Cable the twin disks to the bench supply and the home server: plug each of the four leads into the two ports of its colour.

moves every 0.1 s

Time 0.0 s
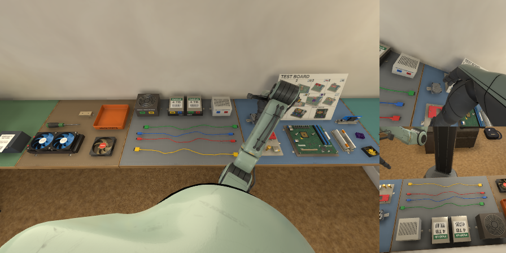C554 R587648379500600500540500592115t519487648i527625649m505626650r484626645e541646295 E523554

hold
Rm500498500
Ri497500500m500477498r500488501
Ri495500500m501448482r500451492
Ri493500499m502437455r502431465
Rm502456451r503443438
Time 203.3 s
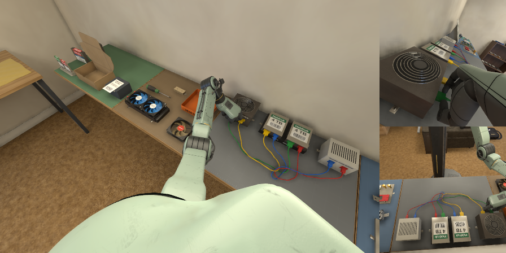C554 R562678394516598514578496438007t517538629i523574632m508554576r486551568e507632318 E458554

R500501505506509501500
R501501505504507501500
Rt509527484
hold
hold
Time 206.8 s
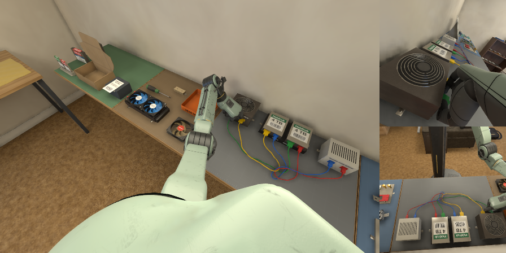C554 R563678397514598516577499437007t518538629i523575632m508554576r486551568e509628321 E458554

hold
hold
R501501502
hold
R502500502499499500500
R503500502496496500500
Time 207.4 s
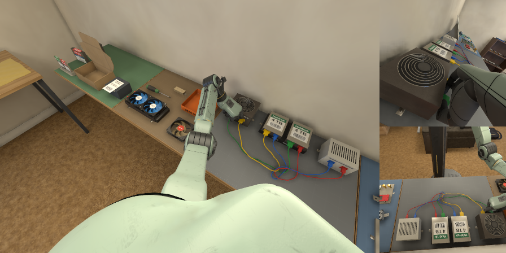C554 R563678397514598515578499437007t519538629i523575632m508554576r486551568e509628321 E458554

R503499502495495499500
hold
R502500502500499500500
Rt506526485i506472480
hold
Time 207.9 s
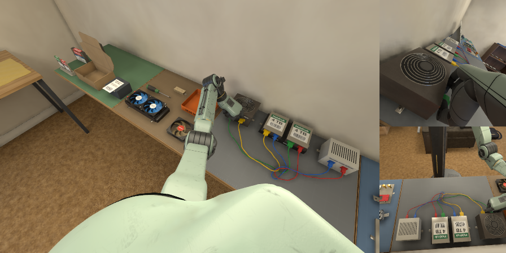C554 R563678397514598512581496441007t518538629i524575632m508554576r486551568e509628321 E458554

R502500502501500500500t506524487i506474482
R501501502503501500500t505521489i504477485
R500502501504500500500t505519490i504478486
R500502500t505518491i504479487
R500501501501499500500i503480488
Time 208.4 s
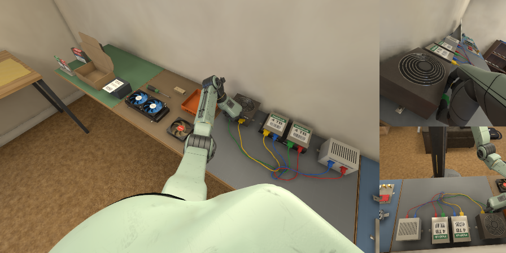C554 R563678397514598516581499441007t520538629i526574632m508554576r486551568e508630319 E458554

Rt503517492i502481489
R500501501500499500500i501482489
Rt503516492
R501500503
Rt504514493i503486492m500501499
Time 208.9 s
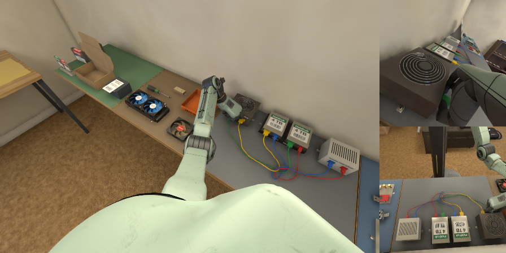C554 R563679397513598516581499441008t518536629i524573631m508554576r486551568e508631318 E458554

Ri503487493
Rt504516492i503485492
Rt503512494i502489494m500500499r500501498
R499500499t503510495i501491495r500501499
R499500498t503512494i502489494
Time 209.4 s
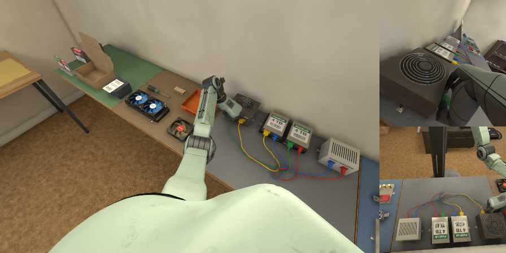C554 R562678397513598517581499442008t519536629i524573631m508555574r486552566e508631318 E458554

Rt502508496i501492496m500500501
hold
hold
R499500499
hold
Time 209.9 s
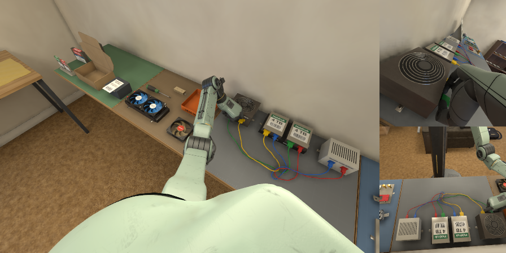C554 R562678396513598516581499442009t519536629i524573631m508555575r486552566e508632317 E458554

R499500499
hold
hold
hold
R498500497500502500500
R496499494500503500500
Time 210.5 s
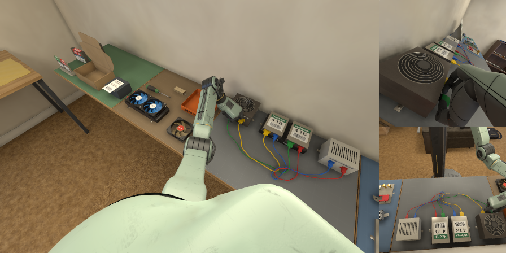C554 R562679395514598516580499441009t519536629i524573631m508555575r486552566e508632317 E458554

R495500493500500500500
R495500494500497500500
R496500493
R496500493
R495500494
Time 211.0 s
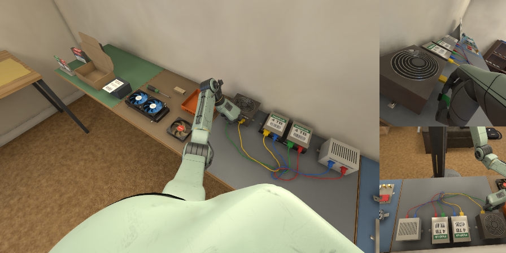C554 R559678392513598517581499442009t520536629i524573631m508555575r486552566e506637313 E458554

R495501494501499500500
R497502496507499496500t500509496r500499501
R499504498512500492500
R499503499509500493500t501509495
Ri501493497
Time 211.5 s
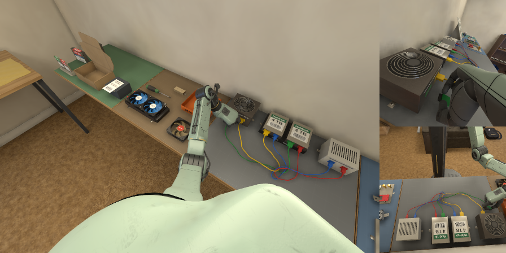C554 R558680390521594528582499443008t518536629i524573631m508555575r486551567e503644306 E458554

hold
Rt501508496
R500500499
R495499493
R492498486500499500500
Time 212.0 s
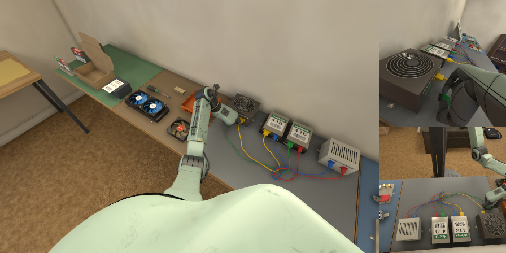C554 R557679389521593528582499443008t518537628i524574632m508555575r486551567e502645304 E458554

R494493479499494500500
R498488472497488500500
R498491464496485500500t502508496i502491495
R494497460496483500500t502510495i502489494
R493507465496484500500t502512495i502488494
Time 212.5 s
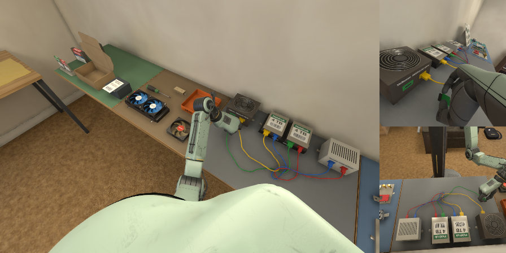C554 R554676373515595528593497462008t519537628i524574632m508555575r486551567e500657287 E458554

R495520476497489500500t502513494i502486493
R497526487498495500500t502515493i502485492
R499523495t502514493
R500517499500500500500t502510496i502490495r500501499
R500512500t502508497i502492496
